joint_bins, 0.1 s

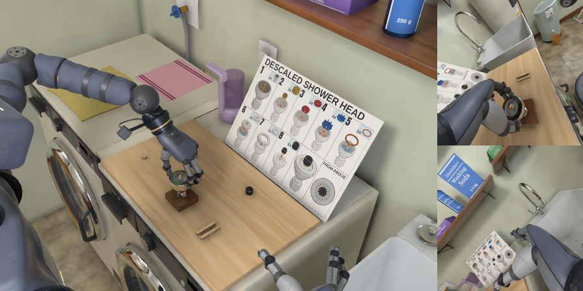R joints 16 23 34 140 63 -82 82, 457 -273 316, 50 86 -10, 86 -51 -7, 96, tips 15 -12 123, 21 106 124, 4 106 125, -13 107 122, -28 104 102. L joints 107 59 -114 110 111 -44 -27, 495 185 106, 1 1 -100, -39 92 0, 53, tips 15 -13 124, 24 -81 125, 6 -82 125, -10 -41 57, -21 -41 52. Torso joints 668. Camera 89 -569 930, 44 63 -64, 82 -57 0

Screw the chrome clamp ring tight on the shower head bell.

128 128 128 128 128 128 128 255 128 128 128 128 128 128 128 128 128 128 128 128 128 128 128 119 120 139 112 145 104 84 103 128 128 128 128 128 128 128 128 128 128 128 128 128 128 128 128
